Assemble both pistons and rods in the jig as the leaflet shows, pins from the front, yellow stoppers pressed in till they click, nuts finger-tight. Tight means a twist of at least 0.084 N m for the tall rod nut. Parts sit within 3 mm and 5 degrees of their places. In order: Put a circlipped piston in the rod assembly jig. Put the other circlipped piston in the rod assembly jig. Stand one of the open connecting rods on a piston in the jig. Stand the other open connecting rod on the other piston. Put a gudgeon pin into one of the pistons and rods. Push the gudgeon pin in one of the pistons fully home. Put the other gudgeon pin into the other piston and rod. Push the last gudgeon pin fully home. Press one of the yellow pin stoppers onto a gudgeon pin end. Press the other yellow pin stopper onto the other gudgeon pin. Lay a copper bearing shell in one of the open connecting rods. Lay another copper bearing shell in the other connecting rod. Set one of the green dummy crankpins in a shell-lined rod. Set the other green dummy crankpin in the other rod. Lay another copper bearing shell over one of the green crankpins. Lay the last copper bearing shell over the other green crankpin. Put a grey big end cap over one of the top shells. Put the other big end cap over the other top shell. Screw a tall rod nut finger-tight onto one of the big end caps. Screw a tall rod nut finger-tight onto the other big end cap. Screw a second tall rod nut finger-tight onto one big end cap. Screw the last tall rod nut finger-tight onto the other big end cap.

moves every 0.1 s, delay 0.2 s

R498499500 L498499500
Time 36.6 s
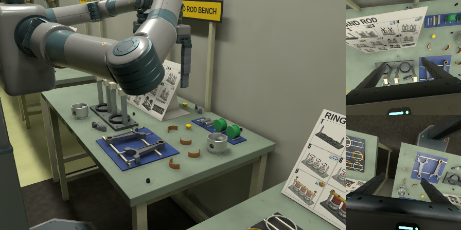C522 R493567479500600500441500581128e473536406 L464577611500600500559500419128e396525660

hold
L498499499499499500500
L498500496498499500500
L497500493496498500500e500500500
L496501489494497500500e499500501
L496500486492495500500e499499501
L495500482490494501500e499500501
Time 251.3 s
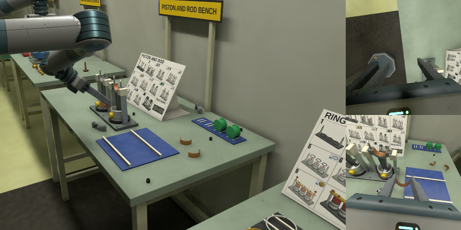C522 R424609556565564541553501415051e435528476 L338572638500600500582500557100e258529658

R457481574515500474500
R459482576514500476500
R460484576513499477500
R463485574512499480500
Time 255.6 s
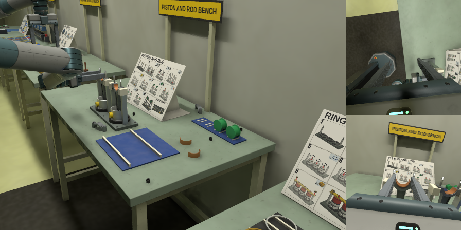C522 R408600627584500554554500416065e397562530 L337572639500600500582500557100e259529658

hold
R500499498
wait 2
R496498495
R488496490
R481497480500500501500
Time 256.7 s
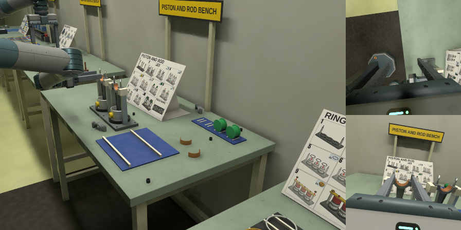C522 R403599623584501554554501416059e398563529 L337572639500600500582500557100e259529658

R513534419508505534500e545526433
R520536418509508539500e545528422
R525536419509511543500e542528414
R530533423509514544500e537526409
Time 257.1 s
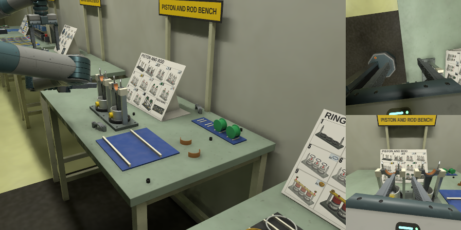C522 R403608600582522553549521415059e413570510 L338572638500600500582500557100e259529658

R535530428509517545500e532520408
R542524435507520544500
R548519441506522543500
R554513448504524542500
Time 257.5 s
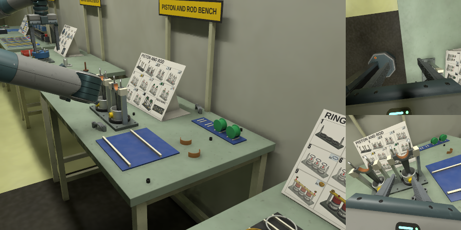C522 R413618577571555544520545413059e424577482 L337572638500600500582500557100e259529658

R558508454502526540500
R562503460500528539500
R565499465498529538500
R568495468496530536500
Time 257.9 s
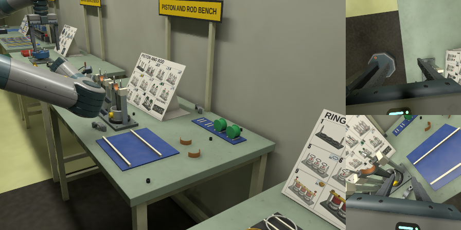C522 R427623564553578532482548414059e429577466 L337572638500600500582500557100e258529658

R569493470494530533500
R567492472493527529500
R562492475493524524500
R554492479493519519500
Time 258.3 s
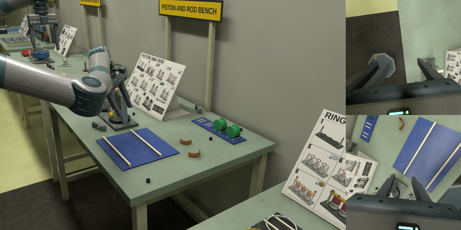C522 R451622553524596513437526427059e432569460 L337572639500600500582500557100e258529658

R546493482494515514500
R537494485495511509500
R529495487496508506500
R521496491498505503500
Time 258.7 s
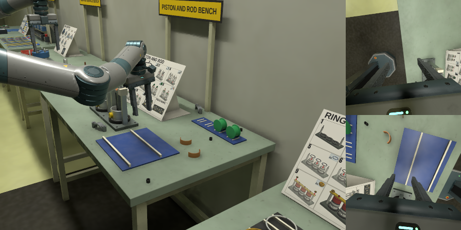C522 R467621548505600504421507439059e433564466 L338572638500600500583500557100e258529658

hold
hold
hold
hold
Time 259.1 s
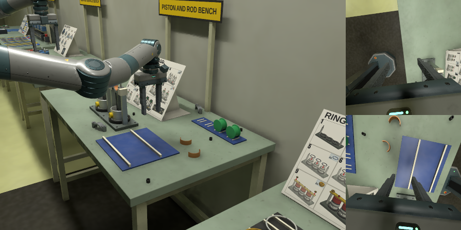C522 R475620545500600500417500445059e433561470 L337572638500600500582500557100e258529658

hold
B502499500
B507498500
B514496500
B522493500
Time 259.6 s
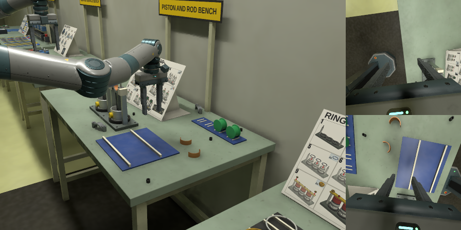C522 R475619545500600500417500445059e434561470 L338572639500600500582500557100e259529658

B529490499
B536489499
B541487499
B546486500
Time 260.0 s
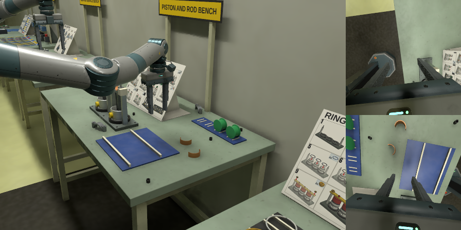C522 R485620547500600500416500445059e445561474 L348572641500600500583500556100e272529661

B549484500
B552483500
B554483499
B555483499
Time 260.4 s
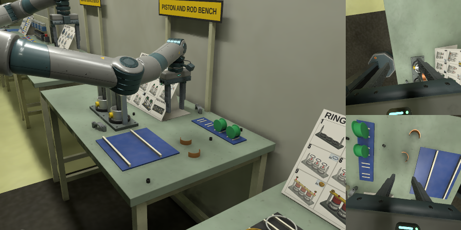C522 R502619552500600500416500445059e460561477 L365572646500600500583500556100e286529665

B554483499
B552483500
B549485499
B544486499
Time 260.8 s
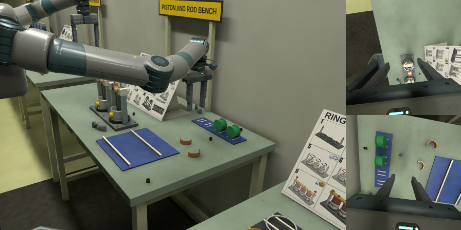C522 R528620558500600500416500445059e488561484 L391572653500600500583500556100e314529673

B539487499
B534489500
B527492500
B520494500
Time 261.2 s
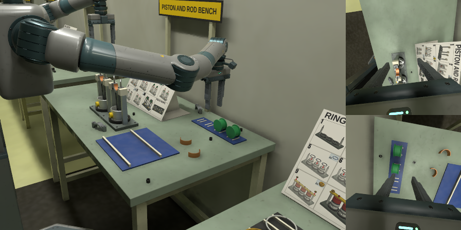C522 R546620563500600500416500445059e506561488 L410572657500600500583500556100e332529677

B512496500
hold
hold
hold
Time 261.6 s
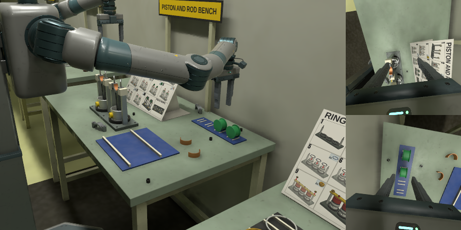C522 R554620565500600500416500445059e511561490 L417572659500600500583500556100e337529679

hold
hold
hold
hold
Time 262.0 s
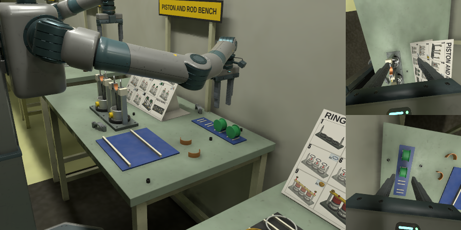C522 R553619564500600500416500445059e511561490 L416572659500600500583500556100e337529679

hold
hold
hold
hold
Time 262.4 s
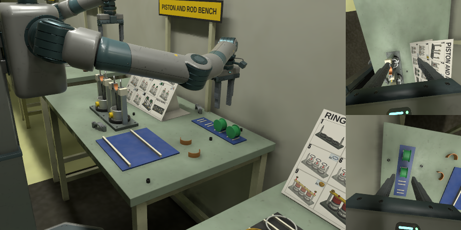C522 R553620565500600500416500445059e511561490 L417572659500600500583500556100e338529679

R500501499
R499506499
R498513499
R498519500
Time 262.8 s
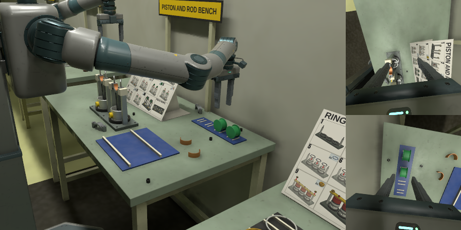C522 R554620565500600500416500445059e511561490 L417572659500600500583500556100e338529679

R498523500
R499522501
R499519500
R499512500
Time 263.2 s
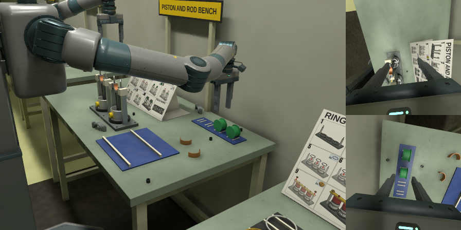C522 R553624565500600500416500445059e510563491 L417572659500600500583500556100e338529679

hold
hold
hold
hold
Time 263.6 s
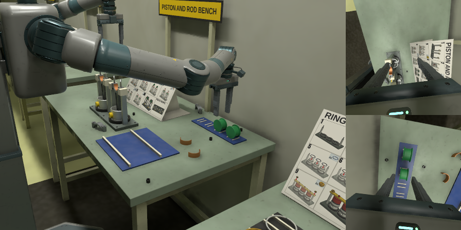C522 R553630565500600500416500445059e510566491 L417572659500600500583500556100e338529679

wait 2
R499505498500500500495
R499512498
R499521499
R500526499
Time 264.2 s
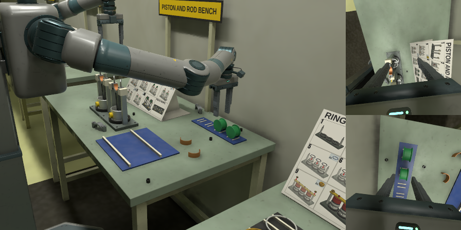C522 R553630565500600500416500445054e509566491 L417572659500600500583500556100e338529679

R500527500
R499526499
R499521499
R499516499500500500500
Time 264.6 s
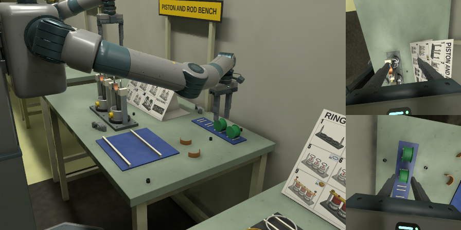C522 R553637565500600500416500445054e508569492 L417572659500600500583500556100e338529679

hold
R499505499
hold
hold
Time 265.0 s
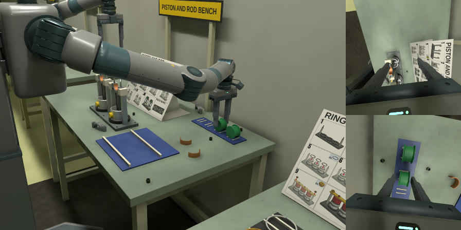C522 R553643566500600500416500445054e507572493 L417572659500600500583500556100e338529679

hold
hold
R500499498500500500460
R500499498500500500460
R499499498500500500460
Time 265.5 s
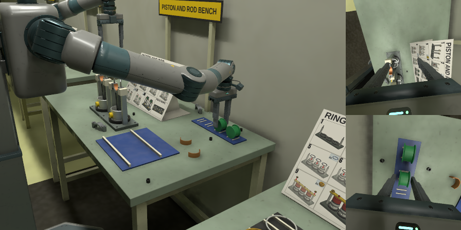C522 R553644566500600500416500445054e507572493 L417572659500600500583500556100e338529679

R499499499500500500490
R499499499501500500490
R499499499501500500490
hold
R499499499500500500500
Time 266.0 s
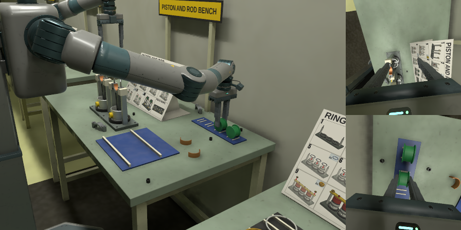C522 R553644565500600500416500445033e507572493 L417572659500600500583500556100e338529679

hold
hold
hold
hold
hold
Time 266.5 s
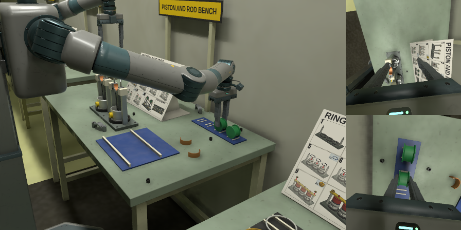C522 R553644566500600500416500445033e507572493 L417572659500600500583500556100e338529679

R499490498
R498480499
R493466500
R484457501
R468451503e507485490
R453449506
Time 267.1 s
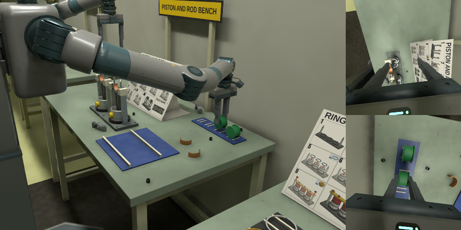C522 R552638566500600500416500445033e508570491 L417572659500600500583500556100e338529679

R439451508
R430455510e504489495
R425458511e506480498
R423460511e508470503
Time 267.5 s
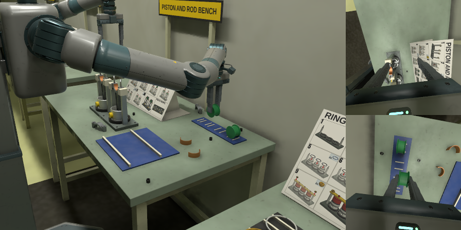C522 R538623568501600500416501445033e510566487 L417572659500600500583500556100e337529679

R421461511e509461506
R420461511e508456511
R420461511e505459518
R420461511e503456522
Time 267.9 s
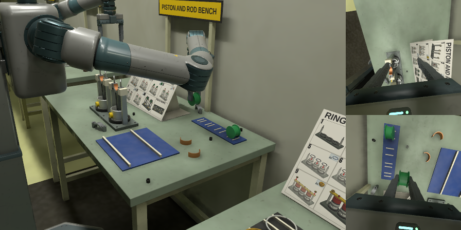C522 R516611572501600501416501445033e513556488 L417572659500600500583500556100e338529679

R420461511e500458528
R420461510e497462533
R420461511e494458538
R420461511e491458540
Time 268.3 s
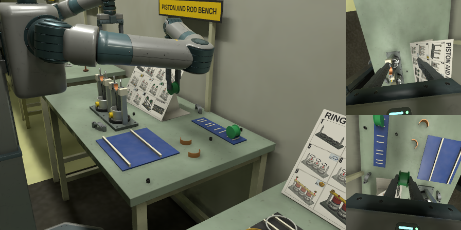C522 R495601575501600501416501445033e513546492 L417572659500600500583500556100e338529679

R421461511e487460545
R421460511e482465550
R421461511e479470552
R420462512e475470554
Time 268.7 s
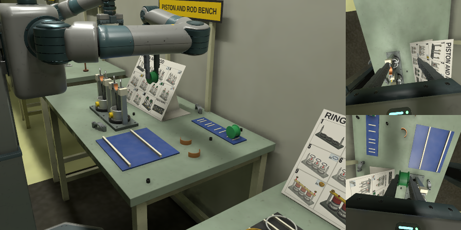C522 R471589578501600501416501445033e511534504 L417572659500600500583500556100e338530679

R419465512
R420472512
R429490510500501501500
R442512508
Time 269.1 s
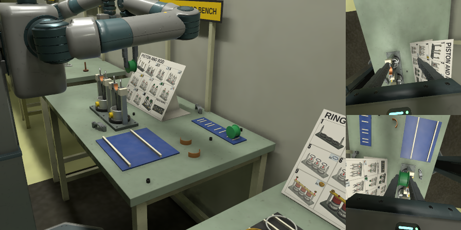C522 R444577582500600500416500446033e501521525 L417572659500600500583500556100e338530679

R467532507
R489543507
R506542508
R514537509
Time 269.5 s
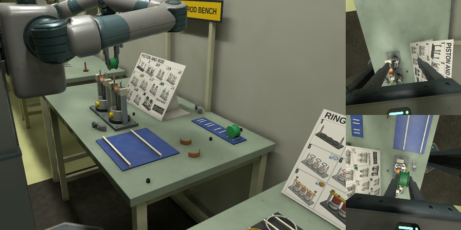C522 R427580586500600500416500446033e494524535 L416572659500600500583500556100e338530679

R515528509
R513521508
R509513505
hold
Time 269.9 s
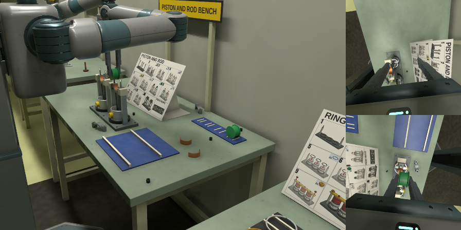C522 R431591589499600500416499446033e496531534 L417572659500600500583500556100e338529679

hold
hold
R500499498
hold
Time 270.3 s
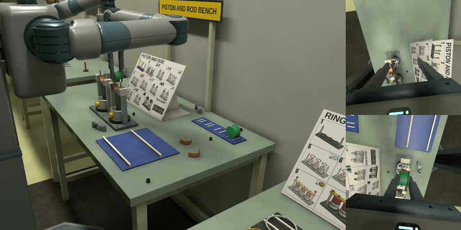C522 R433594590500600500416500446033e496533533 L417572659500600500583500556100e338529679

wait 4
R500501498
R500503498
R500505498
R500505498
R499506498
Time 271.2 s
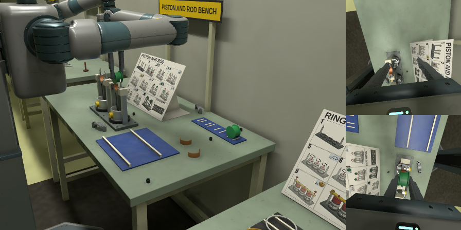C522 R433595590500600500416500446033e496533533 L417572659500600500583500556100e338530679

R499506498
R499506498
R499506499
R500506499
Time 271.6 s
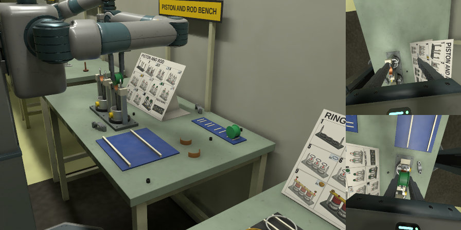C522 R433597590500600500416500446033e496534533 L417572659500600500583500556100e338530679

R500506499
R500506498
R500506498
R500507498
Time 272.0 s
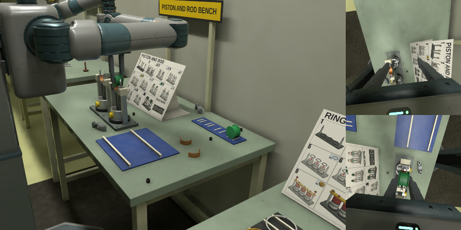C522 R433599590500600500416500446033e496536533 L417572659500600500583500556100e338530679

R499507498
R499507498
R499506499
R499506499
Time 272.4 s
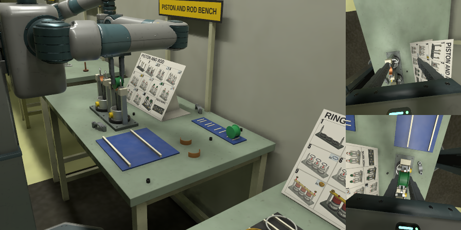C522 R433601590500600500416500446033e496538533 L417572659500600500583500556100e338530679

R500505499
hold
hold
hold
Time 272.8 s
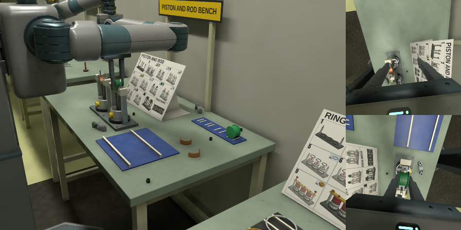C522 R433604590500600500416500446033e496539533 L417572659500600500583500556100e338530679

hold
R499499498500500500521
hold
hold
hold
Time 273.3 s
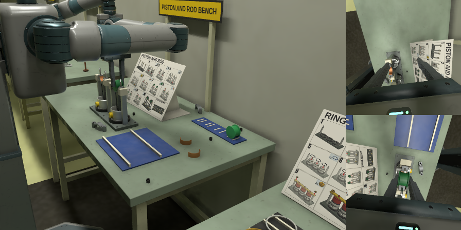C522 R433604590500600500416500446054e496539533 L417572659500600500583500556100e338530679

R500495499
R500486499
R503474498
R508463496
R521459491
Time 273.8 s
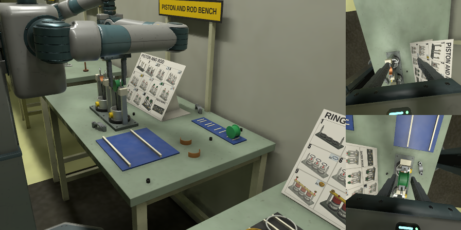C522 R433603590500600500416500446054e496539533 L417572659500600500583500556100e338530679

R539462485
R556474478
R570488474
R576502472
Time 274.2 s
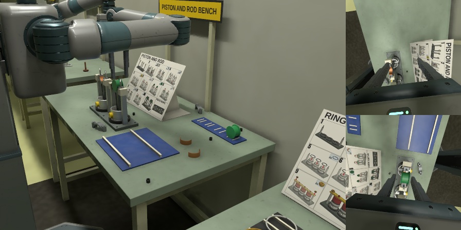C522 R438592588500600500416500446054e499532529 L416572659500600500583500556100e338530679

R579512472
R579517472e522511439
R579520471
R578522471
